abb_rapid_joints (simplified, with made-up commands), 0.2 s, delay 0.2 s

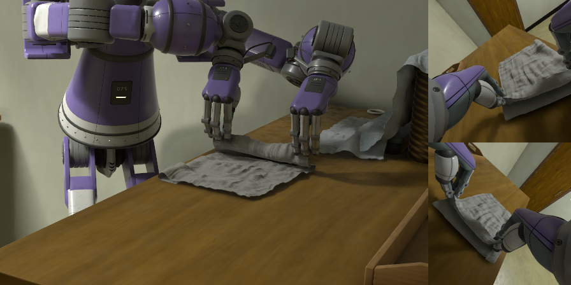R joints 126 -8 -94 79 -115 104 -64, 516 123 980, 0 0 -100, 85 -53 0, 0, tips 14 37 125, 22 49 125, 4 49 126, -13 47 121. L joints 97 42 -46 74 78 -76 -19, 640 235 981, 0 0 -100, -75 66 0, 0, tips 15 -39 125, 22 -51 126, 4 -49 126, -12 -47 122. Torso joints 394. Camera 1827 -322 1327, -92 30 -25, 30 95 4
T_ROB_R: MoveAbsJ [126.2,-8.1,-94.4,79.4,-114.8,103.7,-63.9], v10, fine, tool0;
T_ROB_R: g_MoveTo 0.0;
T_ROB_R: Set_thumb [14.4,36.9,125.3];
T_ROB_R: Set_index [21.7,48.7,125.2];
T_ROB_R: Set_middle [3.6,49.3,125.5];
T_ROB_R: Set_ring [-12.5,47.0,121.2];
T_ROB_L: MoveAbsJ [97.1,42.4,-46.4,74.0,77.8,-76.4,-19.4], v10, fine, tool0;
T_ROB_L: g_MoveTo 0.0;
T_ROB_L: Set_thumb [15.0,-38.9,125.2];
T_ROB_L: Set_index [22.1,-50.7,125.5];
T_ROB_L: Set_middle [4.1,-48.7,126.0];
T_ROB_L: Set_ring [-12.4,-47.1,121.9];
Set_torso [393.9];

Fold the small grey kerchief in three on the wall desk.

T_ROB_R: MoveAbsJ [122.7,-3.3,-95.1,81.0,-119.1,101.5,-66.0], v150, fine, tool0;
T_ROB_R: Set_thumb [16.5,53.3,120.0];
T_ROB_R: Set_index [20.3,40.5,122.1];
T_ROB_R: Set_middle [4.1,45.6,123.7];
T_ROB_R: Set_ring [-12.5,47.3,121.6];
T_ROB_L: MoveAbsJ [97.1,36.5,-48.1,68.7,74.6,-73.1,-19.7], v150, fine, tool0;
T_ROB_L: Set_thumb [16.4,-54.2,119.8];
T_ROB_L: Set_index [20.3,-42.0,122.2];
T_ROB_L: Set_middle [4.6,-43.6,123.2];
T_ROB_L: Set_ring [-12.4,-47.3,121.9];
Set_torso [392.4];
